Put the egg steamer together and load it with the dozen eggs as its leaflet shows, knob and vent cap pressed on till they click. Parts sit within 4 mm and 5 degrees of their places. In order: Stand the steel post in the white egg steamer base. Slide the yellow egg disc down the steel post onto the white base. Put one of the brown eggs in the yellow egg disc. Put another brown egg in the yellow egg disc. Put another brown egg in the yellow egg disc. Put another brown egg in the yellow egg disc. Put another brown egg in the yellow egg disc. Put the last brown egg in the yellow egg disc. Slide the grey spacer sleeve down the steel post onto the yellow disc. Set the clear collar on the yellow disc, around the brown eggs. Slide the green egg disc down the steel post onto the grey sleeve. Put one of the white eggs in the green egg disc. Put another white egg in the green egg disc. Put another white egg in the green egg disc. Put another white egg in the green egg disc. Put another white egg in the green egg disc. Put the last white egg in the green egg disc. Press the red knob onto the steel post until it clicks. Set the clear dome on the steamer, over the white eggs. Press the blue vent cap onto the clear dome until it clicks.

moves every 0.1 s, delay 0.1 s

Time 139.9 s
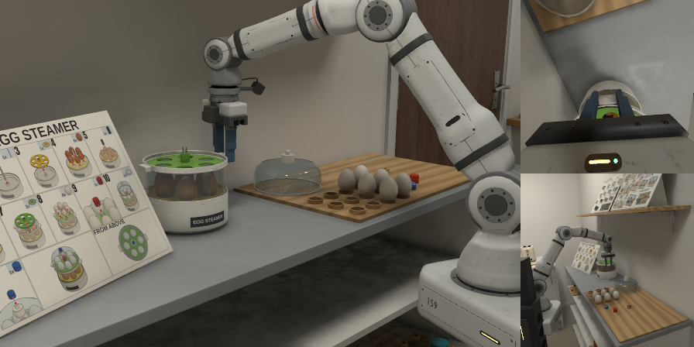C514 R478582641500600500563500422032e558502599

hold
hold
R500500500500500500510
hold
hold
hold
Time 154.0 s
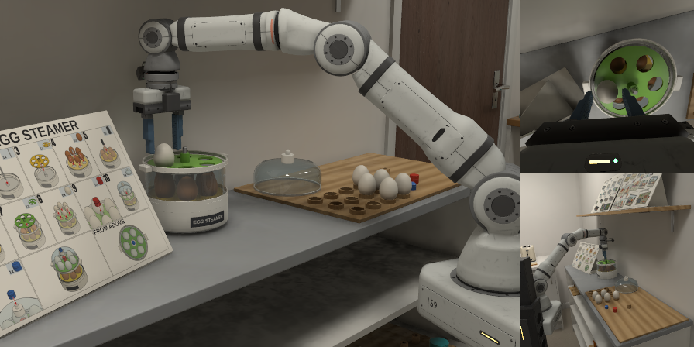C514 R449570617500600500576500566054e537516591

R537493516499490500500
R547503521499489500500
R551509523500489500500
R551512523500489500500
R551513523500489500500
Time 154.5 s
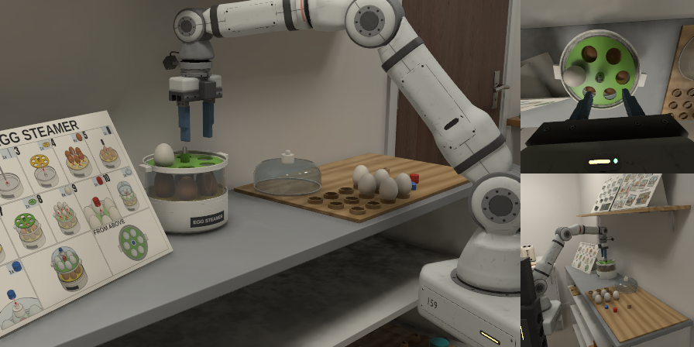C514 R467567625500600500563500578054e554503592

R551513524500490500500
R551513524501490499500
R551514524501490499500
R551514524500490500500
R551514523500490500500
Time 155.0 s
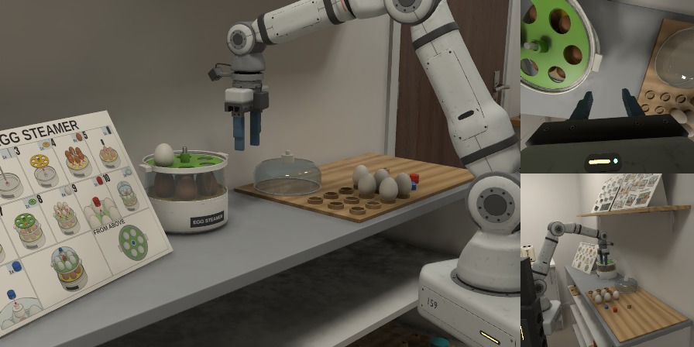C514 R494574638500600500547500588054e571493593

R551513523500490499500
R550514523500490499500
R550514524500490500500
R551514524501489500500
R551513523501489499500
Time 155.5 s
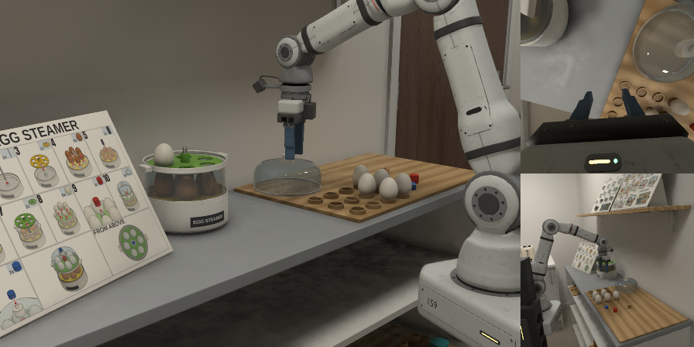C514 R520582651499600499530501595054e584489594

R550513523500490499500
R550514523500490499500
R551514524500490500500
R551514524501490500500
R546513521501491499500
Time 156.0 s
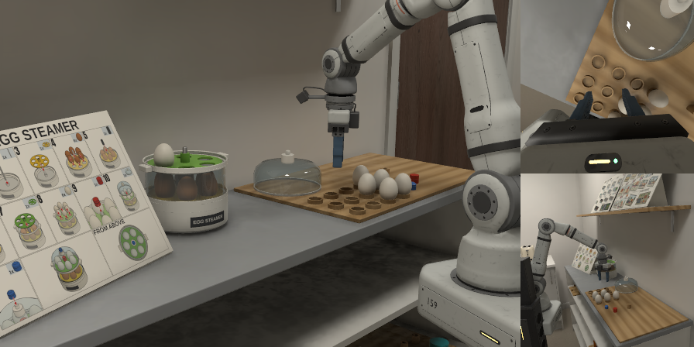C514 R546589663499600499512501599054e592487596

R537511517500493499500
R524506512500496499500
R511503505
hold
hold
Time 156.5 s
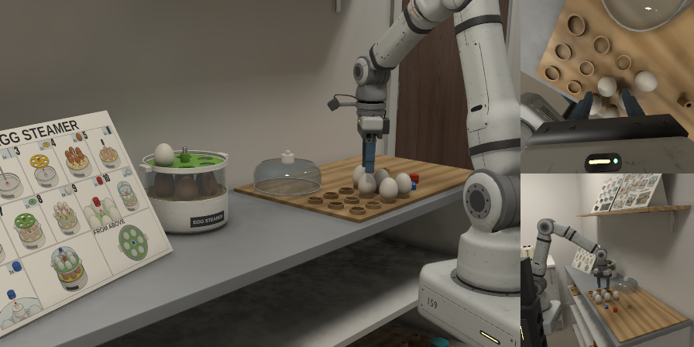C514 R562594671500600499501501600054e596488599

hold
R500511500
R500523500
R500528501
R500524501
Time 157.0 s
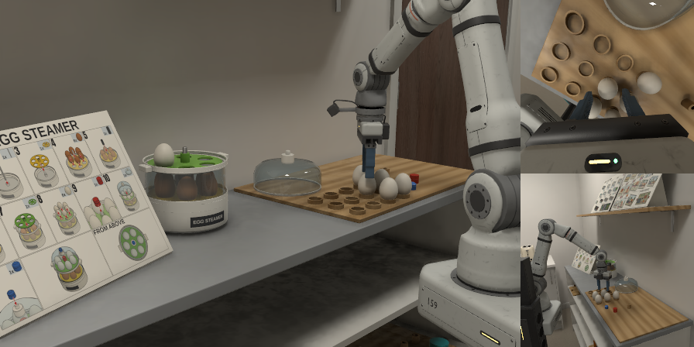C514 R562599670500600500501500600054e595489601

R500514499
R500505499
hold
hold
R500500501500500500495
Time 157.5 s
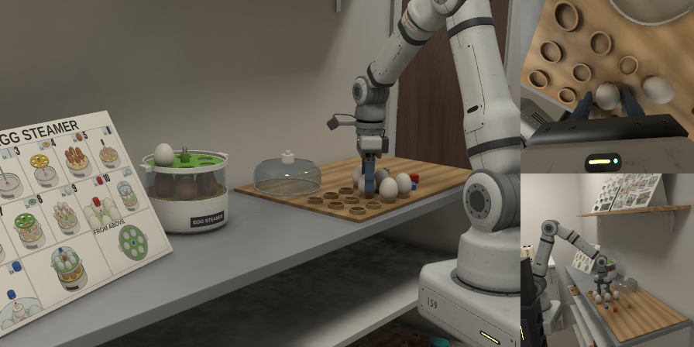C514 R562605671500600500501500600054e593490605

hold
hold
R499500500500500500495
hold
R500500500500500500495
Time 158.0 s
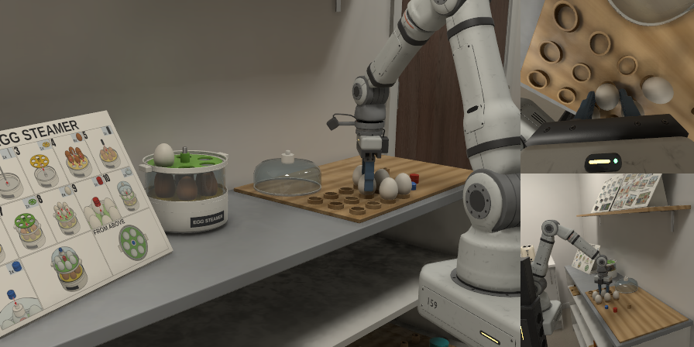C514 R562605671500600500501500600044e593490605

hold
hold
R500498499
R499488499500500500495
R496476498
R484471491500498500500
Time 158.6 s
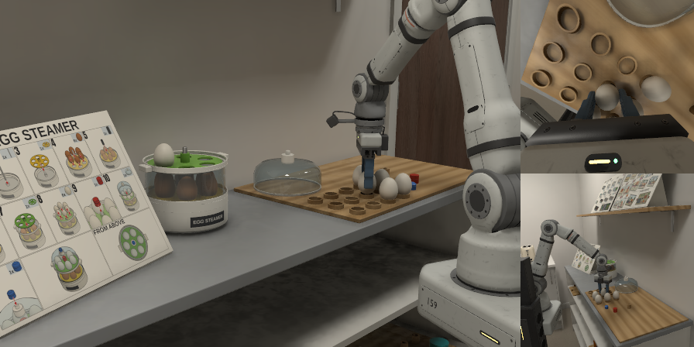C514 R562602671500600500501500600042e594490604

R471474483500497500500
R460478478500497500500
R455481475500498500500
R453483474500498501500
R453484473500497501500
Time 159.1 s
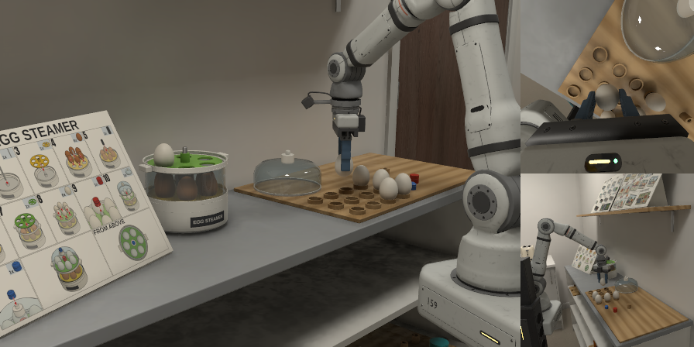C514 R544590660501600500497500600042e592487595

R453485473
R453485473499497500500
R453485474
R453485474500497501500
R453485473500497501500
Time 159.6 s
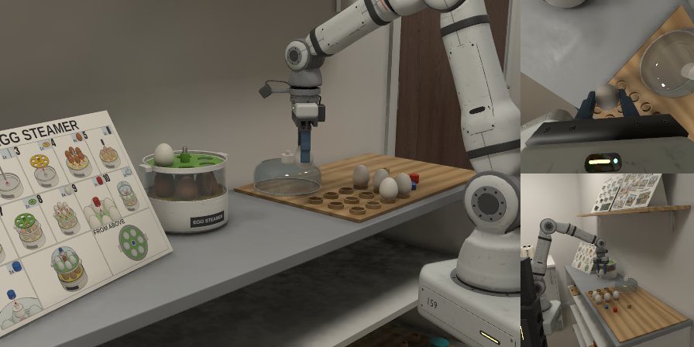C514 R520582646501600500493500600042e586488591

R453485473
R452485474499498500500
R453485474499497500500
R453486473
R453487473500498501500
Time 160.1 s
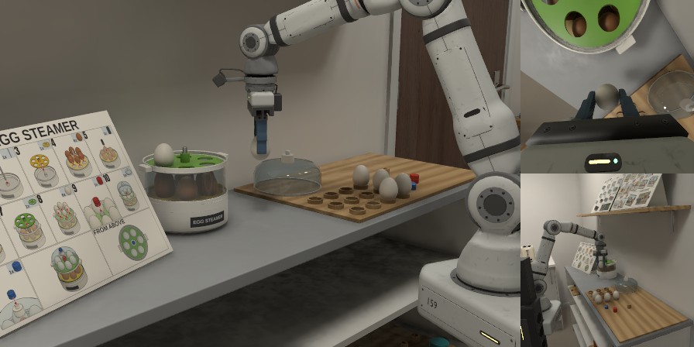C514 R496574632501600500488500599042e575491590

R452490474500497501500
R451493474500497500500
R451498474500498500500
R452502475500498501500
R460504479500498501500
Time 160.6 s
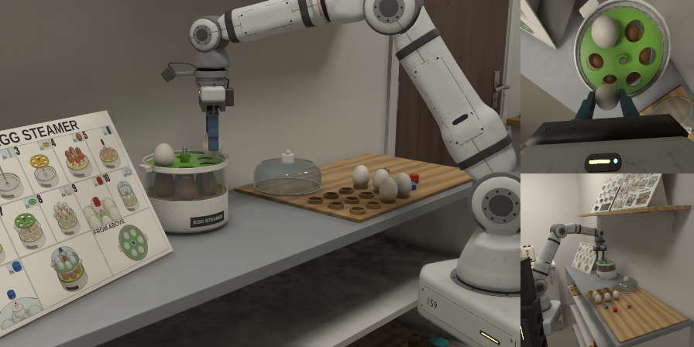C514 R471571618501600500484500599042e559498588

R470503484
R484502491
hold
hold
hold
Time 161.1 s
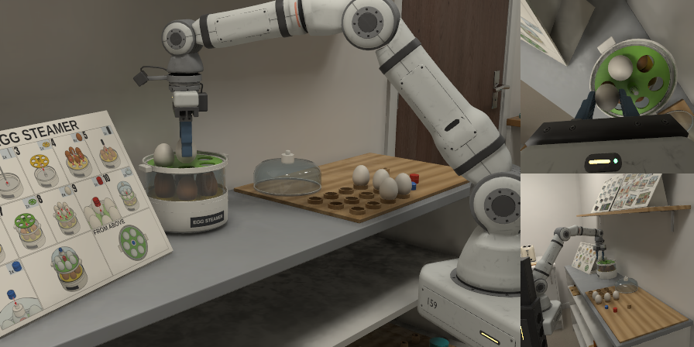C514 R460572612500600500483500598042e549505587

R500506501500499500500
R500512501
R500514501
R500510500
R500505500
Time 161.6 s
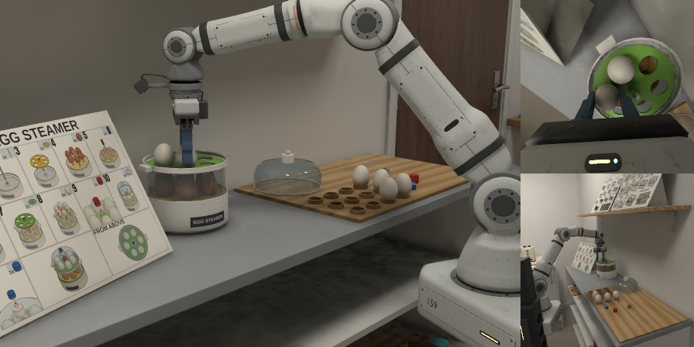C514 R460576613500600500482500598042e549505588

hold
hold
R500502500500500500512
hold
hold
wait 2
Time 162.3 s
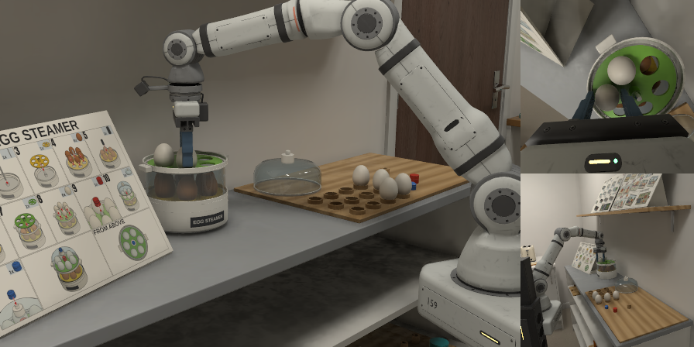C514 R460577613500600500482500598053e549505588

hold
R500492500
R500480500
R508475503
R521482509
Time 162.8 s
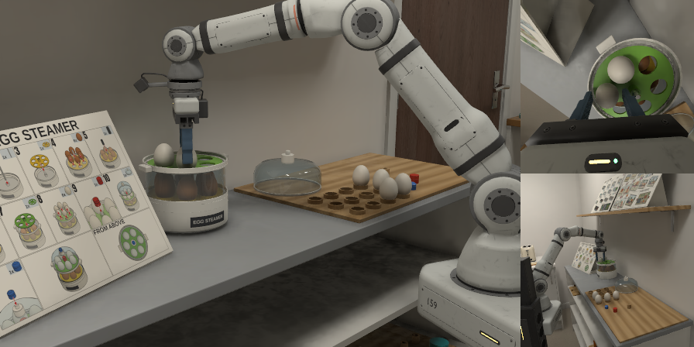C514 R460574613500600500482499598054e549505587

R536493515
R547502519499499500500
R552508521
R554511522500499500500
R554512522
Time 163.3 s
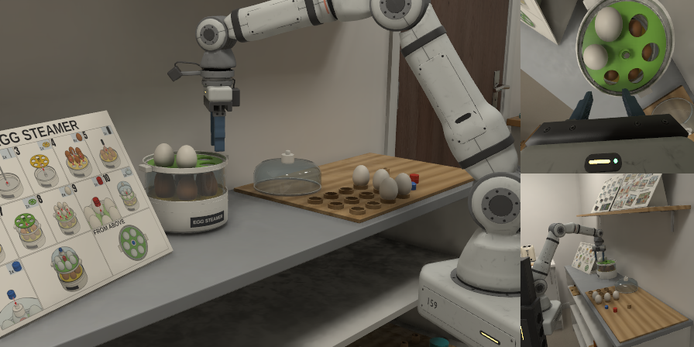C514 R479571620499600500481500598054e564495588

R554512522500499499500
R553512522500499499500
R553513522
R554512522501499499500
R554512522
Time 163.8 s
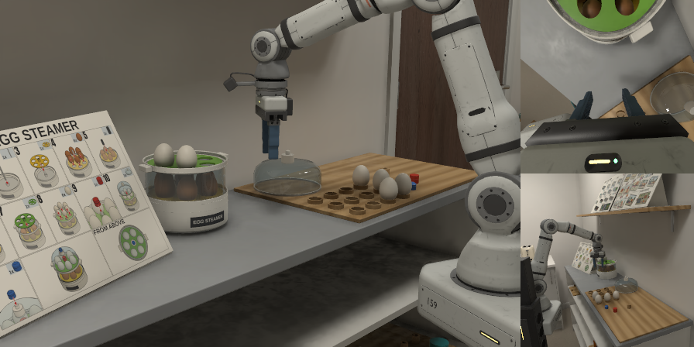C514 R506578632499600500479500598054e581488587

R553512522500499500500
R553513522500499500500
R553512522
R553512522500499499500
R553512522
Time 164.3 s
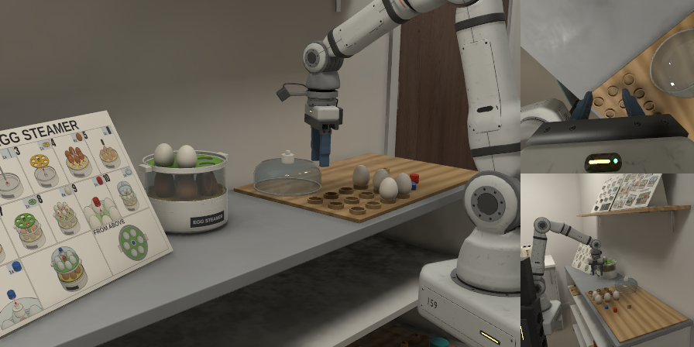C514 R534584644499600500478500597054e594485586

R554513522501499499500
R554513522501499499500
R554513522
R548511521500499500500
R539509517
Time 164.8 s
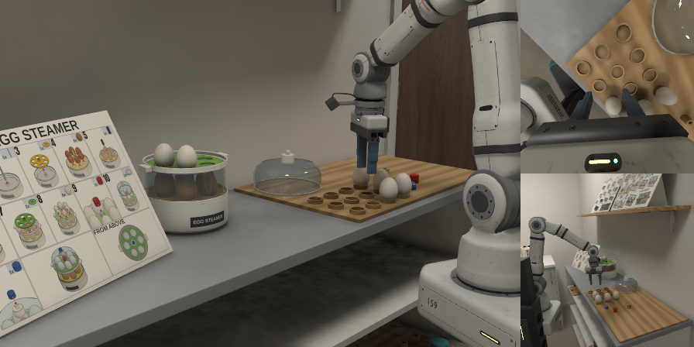C514 R562591655500600500476500597054e601484587

R526506511
R512503505
hold
hold
hold
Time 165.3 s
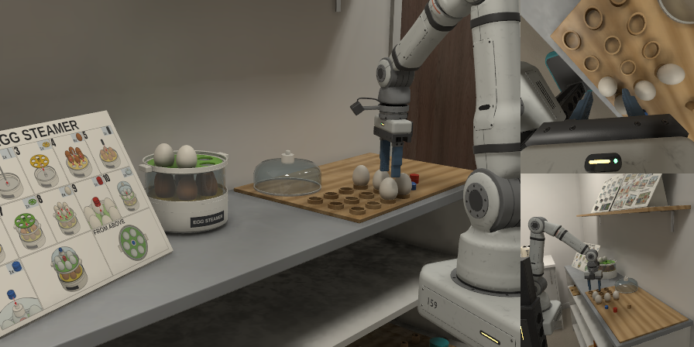C514 R573594660499600500475500597054e602484589

hold
R500511500
R500523500
R500528501
R500524501
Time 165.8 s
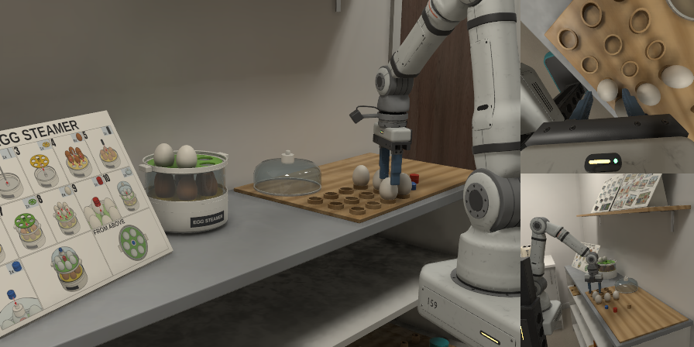C514 R573600660500600500475500597054e601485591

R501515500
R500505500
hold
hold
hold
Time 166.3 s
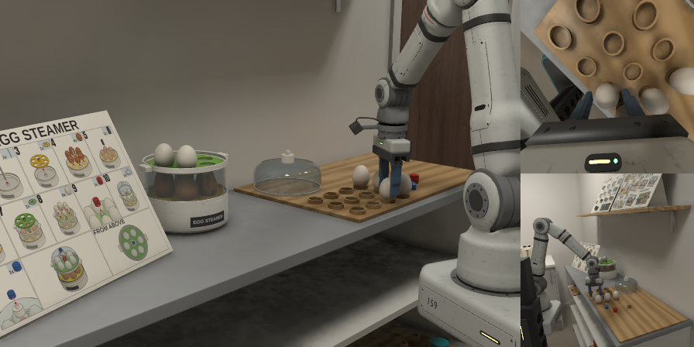C514 R573605661500600500475500597054e600486595

hold
R500500500500500500495
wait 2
R500500500500500500495
hold
R500500500500500500495
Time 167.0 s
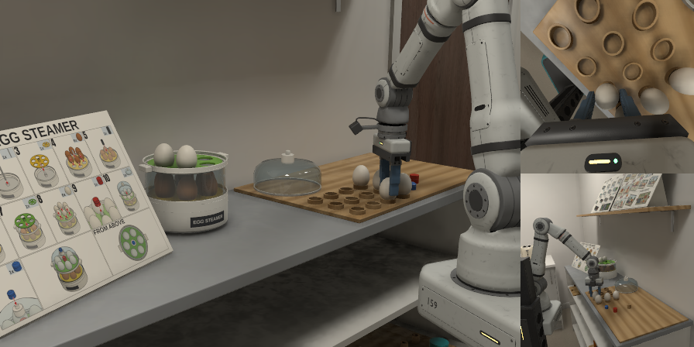C514 R573605661500600500475500597044e600486595

hold
hold
R499493500500499500495
R498482500
R489474497500497500500
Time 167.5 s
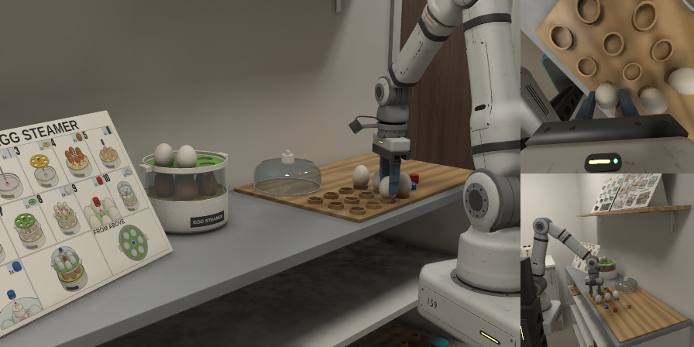C514 R573603661500600500475500597042e600486595

R473473494500493500500
R458477491500489499500
R450480489500488500500
R447483488500488501500
R446484488500488501500
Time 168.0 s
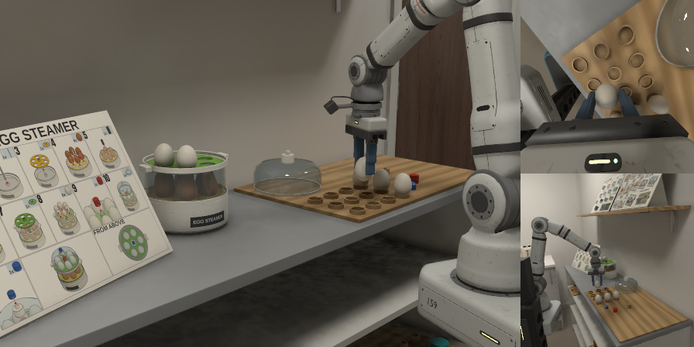C514 R555591656500600500460500592042e598485589

R446485488500488500500
R446485488499489500500
R446485488499489501500
R445486488500488501500
R446485488500488501500
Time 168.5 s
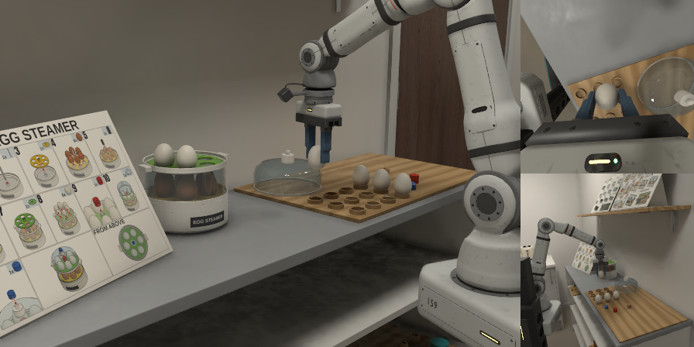C514 R528583650500600500442500581042e589487591

R446485488500489501500
R446485488499489501500
R446486488500488500500
R446486488500488500500
R446486488500489501500
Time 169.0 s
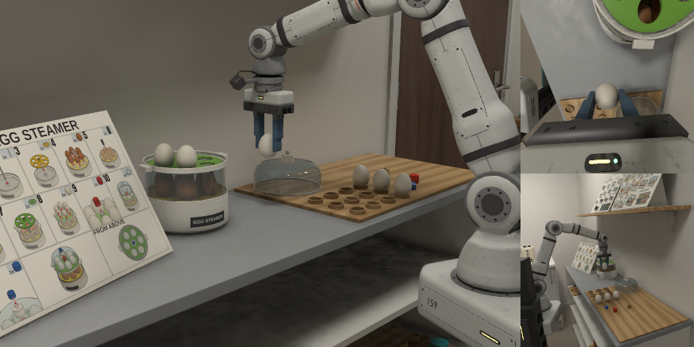C514 R500575643501600500426500567042e576491594

R446487488500489501500
R446488488500488500500
R446490488500488500500
R445493488500489501500
R445496487500489501500
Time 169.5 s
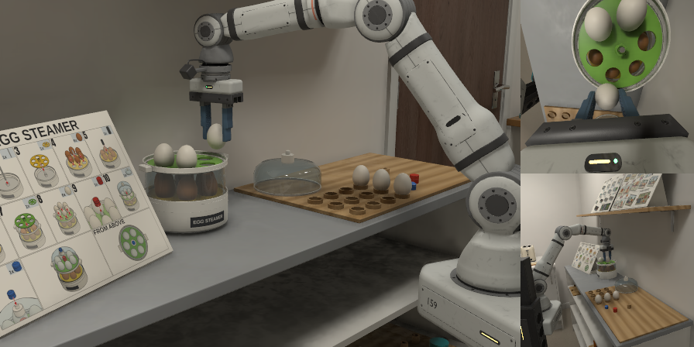C514 R472569636501600500414500550042e557502596

R445501487499488500500
R451506488499490500500
R462510491500493501500
R476508494500496501500
R490504498500498501500
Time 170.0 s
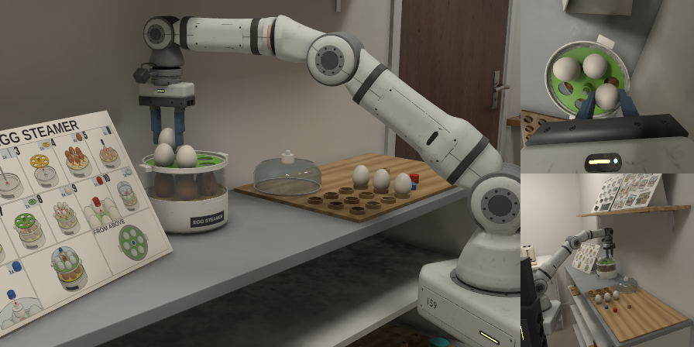C514 R447571630500600500406500535042e535522598

R498501500
hold
hold
hold
R500506501
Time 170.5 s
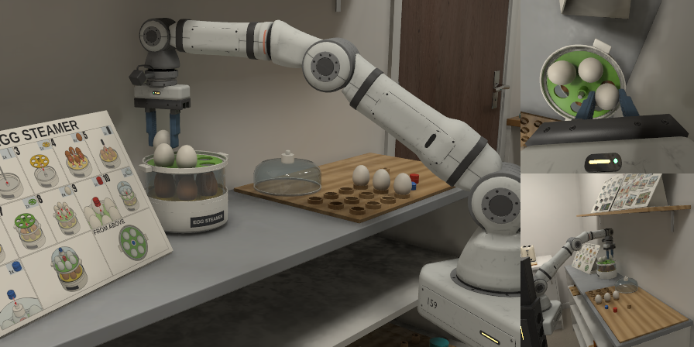C514 R446572630500600500406500535042e533525599

R499512501
R499514501
R500511500
hold
hold
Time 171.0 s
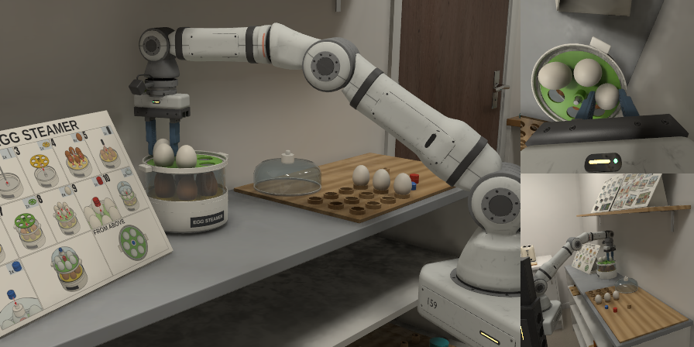C514 R446576630500600500406500535042e533525599

R500502500
hold
R500502500500500500512
hold
hold
hold
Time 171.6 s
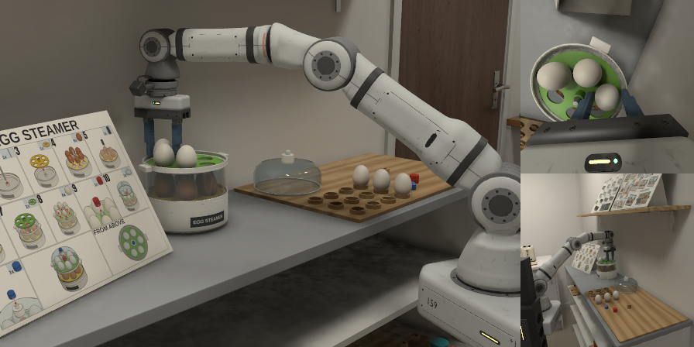C514 R446577630500600500406500535054e533525599

R500497500
R500487500
R502476502500501500500
R512475509500505500500
R524482518500510500500
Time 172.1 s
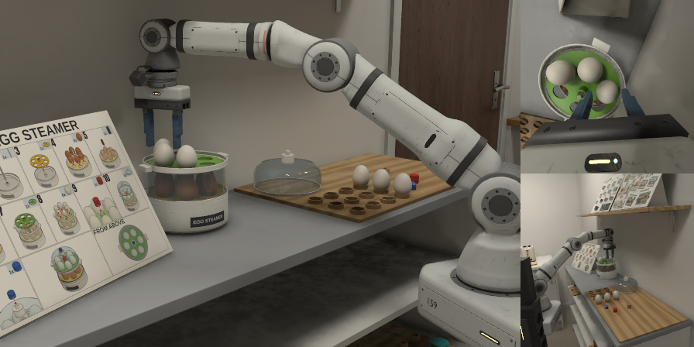C514 R446570631499600500407500536054e533525599

R537493525500513500500
R545502526500514500500
R550508526500514499500
R551510526500513499500
R551511526500513500500
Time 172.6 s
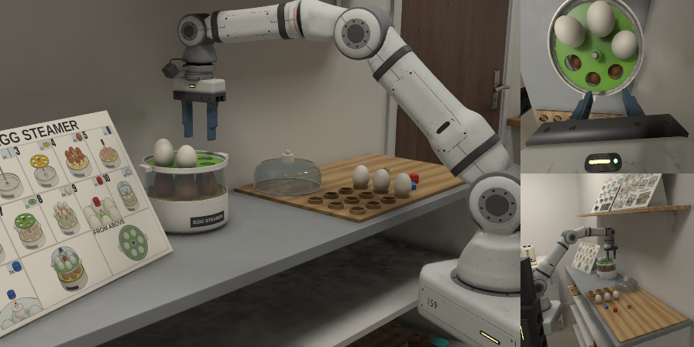C514 R467570643500600500417500556054e548510601

R550512525500513500500
R550511525500513500500
R550512526500513499500
R551512526500513499500
R551512525500513499500
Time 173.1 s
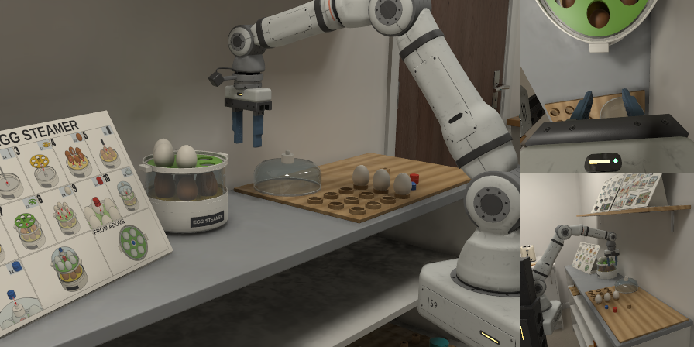C514 R493577657500600500433500574054e565499603

R550512525501513500500
R550512525501514500500
R550512525500514500500
R550512525500513499500
R550512526500513499500
